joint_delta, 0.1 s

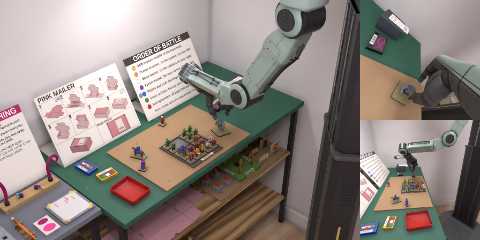R joints 48 24 61 -40 -102 94, 303 -450 104, -18 13 -98, -84 -53 8, 21, tips 19 28 148, 20 84 150, 8 52 89, -13 48 80. Torso joints 830. Base. Camera 287 1518 1370, 8 -83 -55, -100 -9 -1

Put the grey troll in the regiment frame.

R501502489502505506499t500500500i500499500m500500500r500500500 B500500500
